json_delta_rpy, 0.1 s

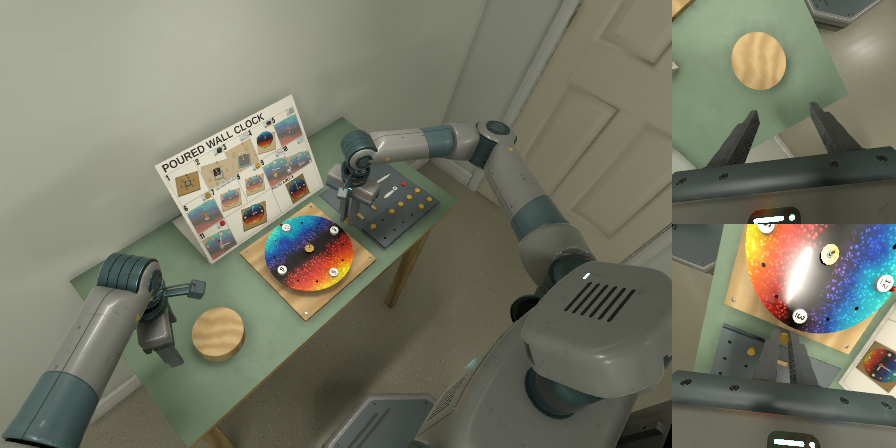R 583 -247 68, -2 0 -100, 98 22 -1, 14. L 586 286 155, 0 0 -100, -90 44 0, 80. Base. Camera 198 318 980, 35 -47 -81, -73 -68 8

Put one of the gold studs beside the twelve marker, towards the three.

{"right": {"position": {"x": 19.1, "y": 14.0, "z": 1.6}, "grip": 0.05}, "left": {"position": {"x": -0.3, "y": 0.1, "z": 0.2}}}
